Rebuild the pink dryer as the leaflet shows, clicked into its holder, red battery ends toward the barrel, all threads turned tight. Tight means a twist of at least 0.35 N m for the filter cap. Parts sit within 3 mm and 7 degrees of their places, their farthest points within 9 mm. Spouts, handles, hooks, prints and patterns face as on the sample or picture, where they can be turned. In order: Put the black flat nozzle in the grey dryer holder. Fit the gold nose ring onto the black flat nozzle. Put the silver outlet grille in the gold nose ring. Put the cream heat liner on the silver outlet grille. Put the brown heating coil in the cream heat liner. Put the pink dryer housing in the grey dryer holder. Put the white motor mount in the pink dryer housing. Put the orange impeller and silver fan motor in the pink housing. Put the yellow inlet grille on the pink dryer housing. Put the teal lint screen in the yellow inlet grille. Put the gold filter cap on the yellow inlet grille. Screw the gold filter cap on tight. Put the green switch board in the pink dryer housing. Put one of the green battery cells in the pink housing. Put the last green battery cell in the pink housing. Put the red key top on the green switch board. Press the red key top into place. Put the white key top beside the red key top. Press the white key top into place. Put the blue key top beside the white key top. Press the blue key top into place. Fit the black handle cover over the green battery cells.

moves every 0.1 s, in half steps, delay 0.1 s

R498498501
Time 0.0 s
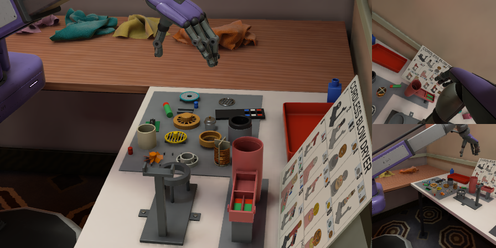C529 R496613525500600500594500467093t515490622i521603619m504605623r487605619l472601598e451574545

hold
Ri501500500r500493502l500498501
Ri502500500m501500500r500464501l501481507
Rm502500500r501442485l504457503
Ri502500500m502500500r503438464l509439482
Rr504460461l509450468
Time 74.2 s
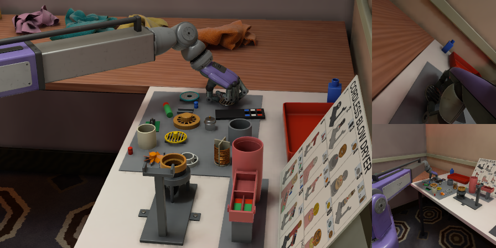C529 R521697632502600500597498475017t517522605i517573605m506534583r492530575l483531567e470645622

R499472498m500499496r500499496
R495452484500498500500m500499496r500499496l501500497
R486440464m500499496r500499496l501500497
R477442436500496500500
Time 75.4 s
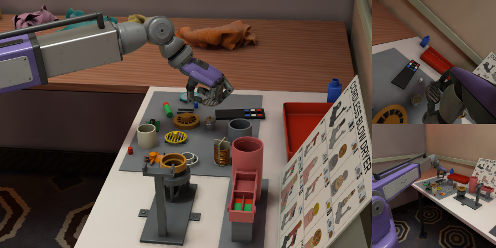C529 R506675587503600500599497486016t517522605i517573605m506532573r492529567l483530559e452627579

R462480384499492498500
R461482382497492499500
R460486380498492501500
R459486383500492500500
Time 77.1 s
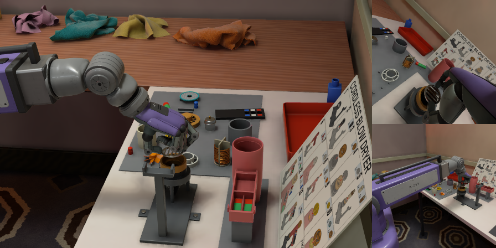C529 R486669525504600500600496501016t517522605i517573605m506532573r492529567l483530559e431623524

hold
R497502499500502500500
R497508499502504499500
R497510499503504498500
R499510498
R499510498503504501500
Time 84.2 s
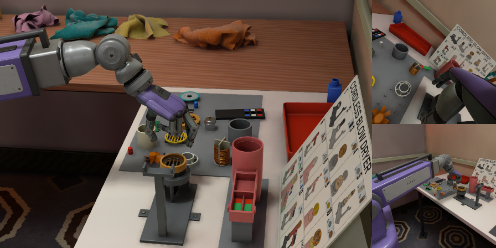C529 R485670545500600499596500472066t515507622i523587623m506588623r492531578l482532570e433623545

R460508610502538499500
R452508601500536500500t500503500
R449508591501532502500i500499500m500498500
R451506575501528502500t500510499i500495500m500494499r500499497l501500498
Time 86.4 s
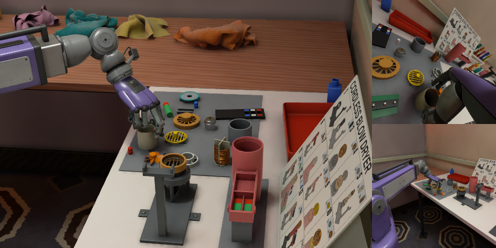C529 R469684578500600500577500436059t515511622i523585623m506585623r492531579l481532571e422635583

hold
Rt500502500i500497500m500498500
Rt500505500i500494500m500495500
Ri500494500
Ri500494500m500495500
Ri500495500m500495500
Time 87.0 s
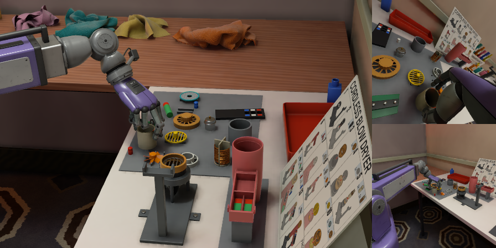C529 R469684578500600500577500436052t515514622i523580623m506581623r492531579l481532571e422635583

Ri500495500m500495500
Rt500502500i500495500m500495500
Rt500503500i500496500m500495500
Rt500504500i500496500m500495500
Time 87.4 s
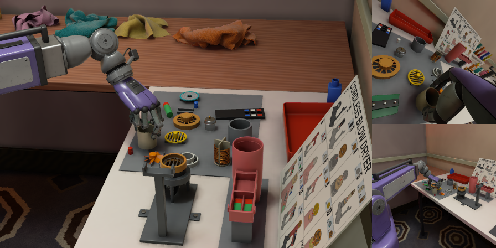C529 R469684579500600500577500436044t515516622i523574623m506575623r492531579l481532571e422635583

Rt500499500i500501500m500495500
Rt500503499i500499500m500499500
Rt500511498i500496500m500497499r500499497l501499498
Rt501519496i499491499m500494498r500499496l502499496
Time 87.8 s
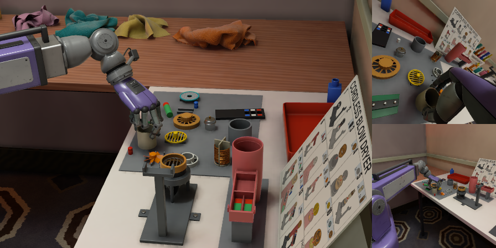C529 R469684578500600500577500436042t515515622i524573623m506572623r492531579l481532571e422635583

Rt501519496m500492497r500499496
Rt502520496i499489498m500489497r500499496l502500496
Rr500499496l502499496
R499496498i499489498r500499496l501499496
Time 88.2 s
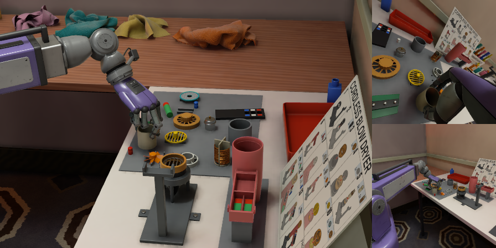C529 R469684579500600500577500436039t515518622i524572623m506572623r492530574l483531566e422635583

R499480498t502520495r500499496l501499496
R501460497r500499496l501499496
R501438490r500499496
R505424478r500499496l500500498
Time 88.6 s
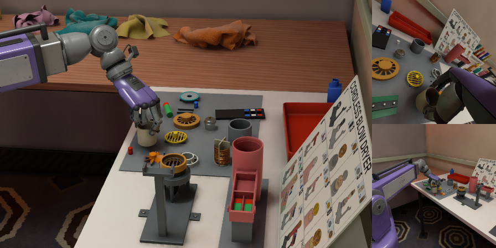C529 R469679578500600500577500436039t515518622i524571623m506571623r492529570l484530561e422629582

R513416454r500499496
R522418431
R527432410r500500497l500501499
R533450397
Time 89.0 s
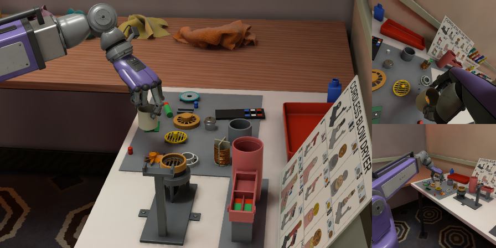C529 R472664568500600500577500437039t515518622i524571623m506571623r492528567l483530558e426617573

R536466388
R535478386
R534490387r500501498l501500500
R533496390
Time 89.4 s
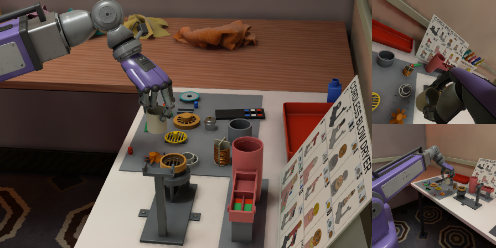C529 R480657547500600500577500437039t515518622i524571623m506571623r492528565l483531557e432613555

R529502402
R524504420
R518504440
R511504459
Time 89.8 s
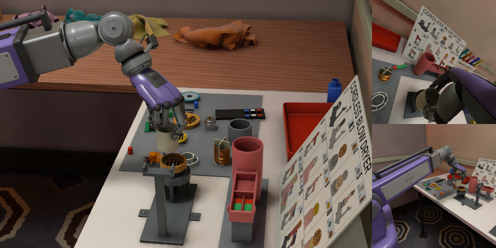C529 R485658530500600500577500437039t515518622i524571623m506571623r493528565l483531557e436613544

R505502478
hold
hold
hold
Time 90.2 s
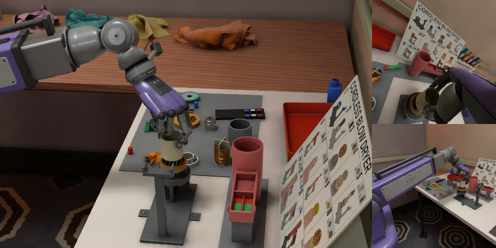C529 R487659525500600500577500436039t515518622i524571623m506571623r493528565l483531557e438614539

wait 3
R499500498t503520495r499500498
R499504498
R498510501498500501500
R498510501
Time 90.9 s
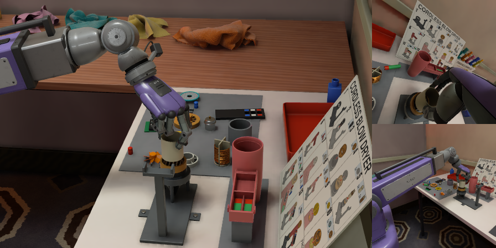C529 R487660525500600499577500436038t516518622i524571623m506571623r492528564l483531557e438615540

R498510501
R499510498
R499512498
R499510498
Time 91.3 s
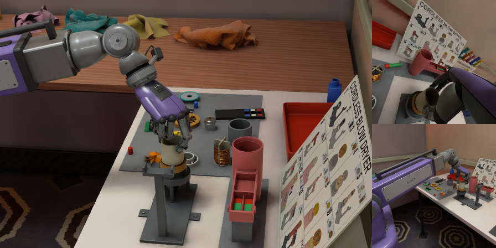C529 R487662525499600499577500437038t516518622i524571623m506571623r492528564l483531557e438616540

R497508499
hold
hold
hold
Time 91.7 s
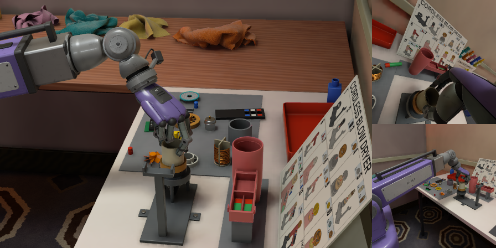C529 R487663525500600499577500437038t516518622i524571623m506571623r492528564l483531557e438618540

Rt501512498i499493499m500494498r500500499
Rt500502500i500499500m500499500r500500499l500501500
Rt500499500i500501500m500501500r499500500l499500500
Rr499500500l500499500
Rt500499500i500501500m500501500r500501500l501500500
Ri500501500m500501500r501500500l501500500
Rt500496500i500504500m500504500
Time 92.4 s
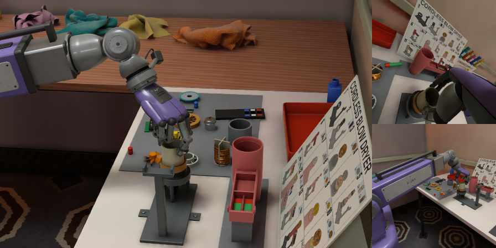C529 R487663525500600499577500437043t516516622i524573623m506573623r492529565l483531556e438618540

Rt500494500i500509500m500511500r500500504l500500506
R499498498t500493500i500511500m500511500r499499506l500500505
Rt499496500r499502509l500501509
R499496498t499503500i499500500m500499500r499503510l499502511
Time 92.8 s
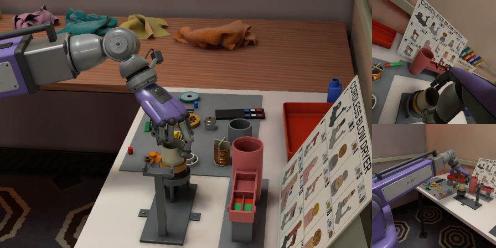C529 R487663525499600499577500437059t516510622i524583623m506583623r492528569l483531561e438618540

R499482498t500510499m500494499r499503506l500502508
R501466502500498500500t500502500i500501500m500499500r500502504l500501505
R513464516500484500500t500501500i500499500m500499500
R529474534500468500500t500509499i500497500m500495499r500500499l500500501
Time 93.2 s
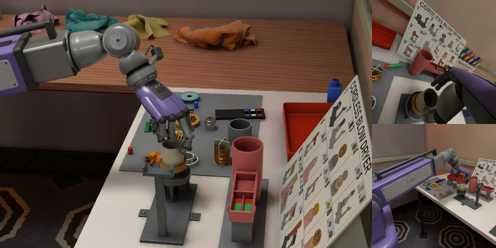C529 R487659525499600499578500438053t515515622i524583623m506581623r491531578l482532569e439614540

R546494551500450500500t501524494i499488499m500487497r500499496l501499497
R556514564502440499500t500499500i500501500m500501500r500500499l500500501
R560530570502434499500i500502500
R562538572502432499500r500500502
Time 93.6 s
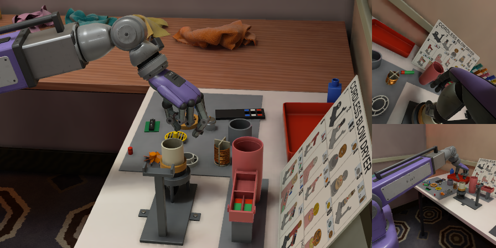C529 R497660536499600499595500468037t516525620i523578623m506576622r492531577l482531569e446615542

R562542569502434499500
R559542564503438498500
R549540556504446499500
R538532544503456501500r500500499
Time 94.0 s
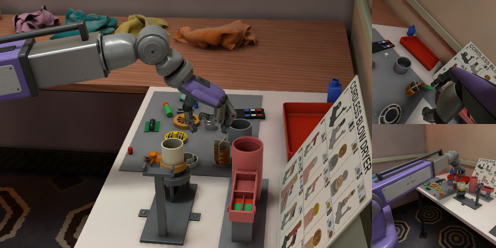C529 R509668550500600499599500511051t515515622i523581623m506581623r492531579l482532570e458621543

R528524532502468499500
R519516521502476499500
R508508512
hold
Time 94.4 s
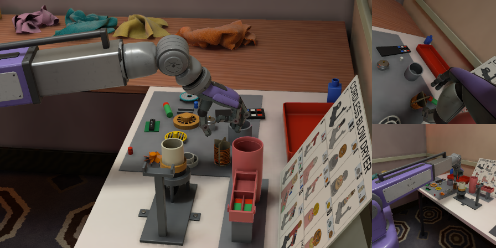C529 R515673556500600499595500532052t515514622i523581623m506581623r492531578l482532570e464625543

hold
hold
R499498498
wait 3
R497512499
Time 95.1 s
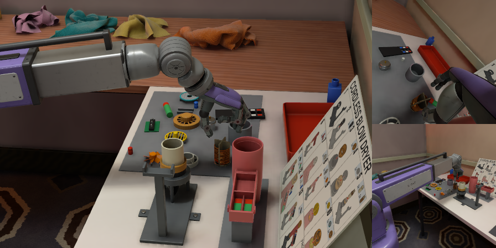C529 R515673556500600500595500532052t515514622i523581623m506581623r492531578l482532570e464625543

R499526498
R499534498
R498532497
R496530498
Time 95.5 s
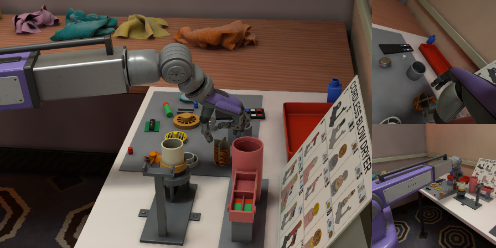C529 R515677556500600500595500532052t515514622i523581623m506581623r492531578l482532570e464629543

R497524499
R497518499
R499512498
R499506498
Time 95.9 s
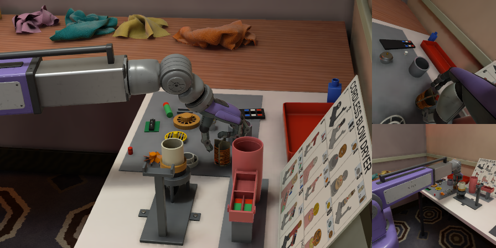C529 R515683556500600500595500532052t515514622i523581623m506581623r492531578l482532570e464634543

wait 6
R497496499
hold
hold
hold
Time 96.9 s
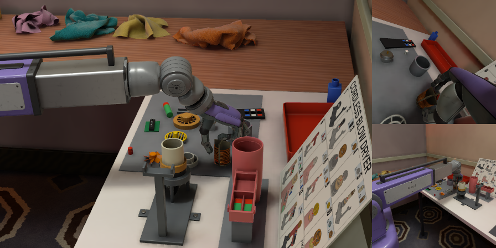C529 R515684556500600500595500532052t515514622i523581623m506581623r492531578l482532570e464634543

Rt500503500i500499500m500497500
Rt500505500i500498500m500495500
hold
Ri500498500m500495500
Ri500498500m500495500
Ri500498500m500495500
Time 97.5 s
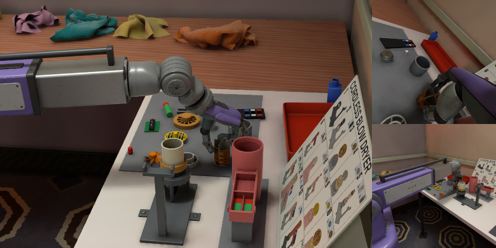C529 R515684556500600500595500532044t515518622i523579623m506576623r492531578l482532570e464634543

Rt500501500i500497500m500495500
Rt500504500i500494500m500495500
Ri500493500m500495500
Rt499505500i500493500m500495500
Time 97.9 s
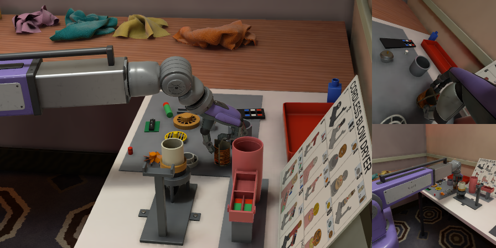C529 R515684556500600500595500532036t515520622i523574623m506569623r492531578l482532570e464634543

Rt499500500i500493500m501500500
Rt500501500i500495500m500499500
Rt501507498i500496499m500497499r500500499l501500499
Rt502514497i499495499m500494498r500499496l501500497
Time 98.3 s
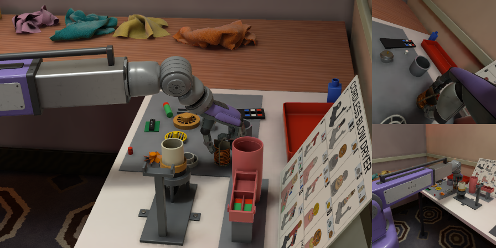C529 R515684556500600500595500532033t515520623i524569624m506568623r492531578l482532570e464634543

Rt502513497l502499496
Rr500499496l502499496
Rt501511498r500499496l502499496
R499494498i500494499r500499496l501499496
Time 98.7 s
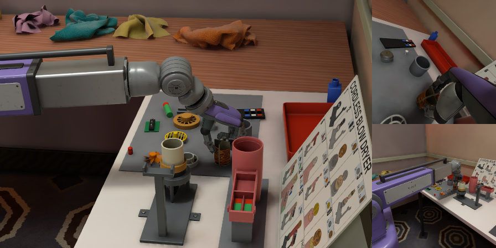C529 R515684556500600500595500532031t515522622i523569623m507567623r492531575l483531566e464634543

R499478498t501511497r500499496l501499496
R496458498t501512497r500499496l501499496
R490440492500498500500i499494499r500499496l501500497
R483428482499494503500t501513497i499493499m499494498r500499496
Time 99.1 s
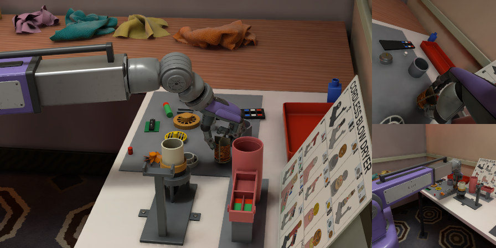C529 R515680556500600500595500532031t515522622i524569623m507567623r492529571l484530561e464631543

R471418466499490506500t501514497r500499496l500501499
R462412456497488507500t501515496i499492498r500499496l500501499
R452412448497486507500r500500496l500501499
R448416443497484507500m500493497l500501499
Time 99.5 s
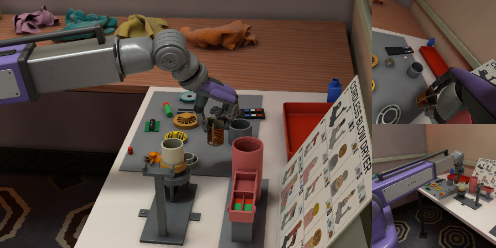C529 R510665551497600499593503537031t515522622i524569623m506567623r492528567l484530558e461618538

R445420438497484509500m500493498r500500497
R443426435495482510500
R440436434495482510500
R441452436495482510500
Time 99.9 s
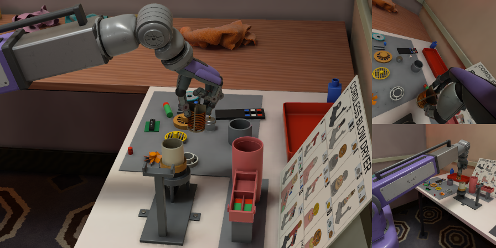C529 R499650539493600495588509547031t515522622i524569623m506567623r492528565l483531557e456603527

R448480443497484509500
R460506454497488507500
R475524473498492504500
R488526486
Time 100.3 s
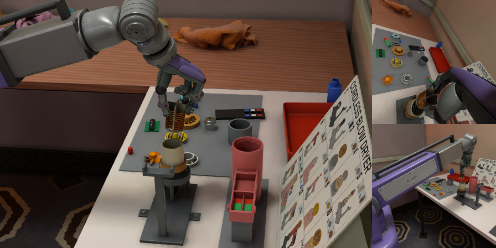C529 R489646527488599492581515556031t515522622i524569623m506567623r492528565l483531557e450600517

R496516498
hold
hold
R499498498
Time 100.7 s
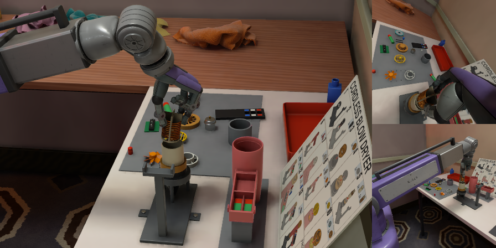C529 R488649526487599491581515557031t515522622i524569623m506567623r492528565l483531557e450602517

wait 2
Rt502514497i498491499r499501498
R498502497499504498500
R499506496497506495500
R498508497498506497500
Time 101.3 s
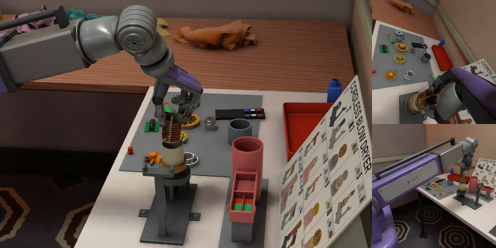C529 R488649526488599491581515556031t516522622i523569623m506567623r492529564l483531557e450602517

R499506498
R500504500
R503502501501500497500
R499502498504500492500
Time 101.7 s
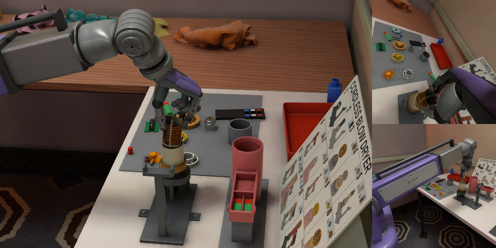C529 R488651526489599490583515554031t516522622i523569623m506566623r492529564l483531557e449603517

R492504496508500487500
R488504493509500485500
R487506492511500483500
R488506493510500486500
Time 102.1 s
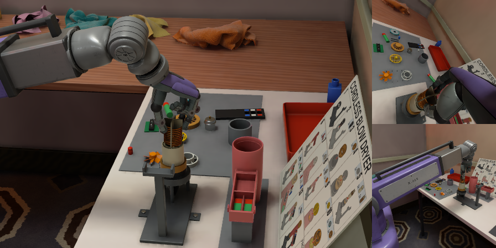C529 R488652526496600494584507554031t516522622i523569623m506566623r492529564l483531557e445606515

R492508496
R496510498
R498510497
R497510499
